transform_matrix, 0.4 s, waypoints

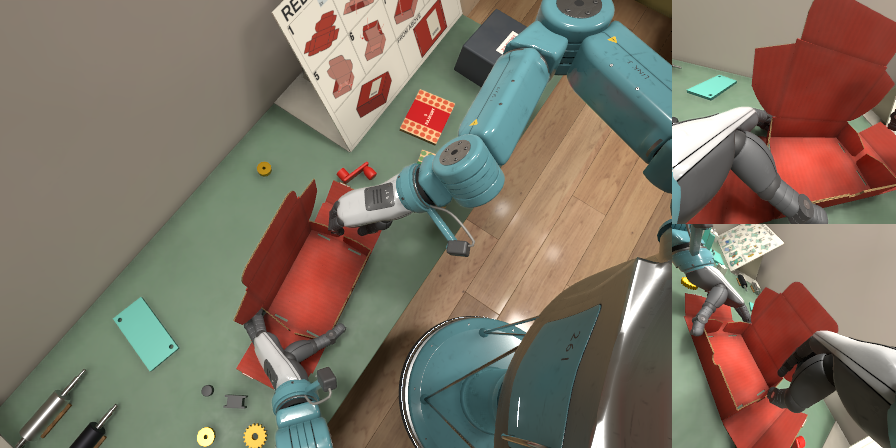R 485 -92 111, 16 8 -98, 88 45 18, 11, tips 15 28 123, 16 64 124, 6 43 73. L 509 54 31, -4 -81 -59, -98 -7 16, 96, tips 22 26 115, 22 -119 116, 4 -119 117. Base. Camera 417 109 770, 13 -29 -95, -91 -42 0
right matrix: -0.453 0.876 0.164 0.485 0.891 0.446 0.082 -0.092 -0.002 0.183 -0.983 0.111; gripper: 0.011; thumb: 0.015 0.028 0.123; index: 0.016 0.064 0.124; middle: 0.006 0.043 0.073
left matrix: 0.172 -0.984 -0.044 0.509 -0.584 -0.066 -0.809 0.054 0.793 0.164 -0.586 0.031; gripper: 0.096; thumb: 0.022 0.026 0.115; index: 0.022 -0.119 0.116; middle: 0.004 -0.119 0.117
base: 0.000 0.000 0.000

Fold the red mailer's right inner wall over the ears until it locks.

right matrix: -0.823 0.558 0.111 0.483 0.569 0.807 0.161 -0.154 0.000 0.195 -0.981 0.105; gripper: 0.017; thumb: 0.015 0.024 0.124; index: 0.015 0.069 0.125; middle: 0.006 0.043 0.074
left matrix: 0.164 -0.986 -0.034 0.508 -0.587 -0.069 -0.807 0.054 0.793 0.152 -0.590 0.024; thumb: 0.014 0.025 0.115; index: 0.022 -0.117 0.117
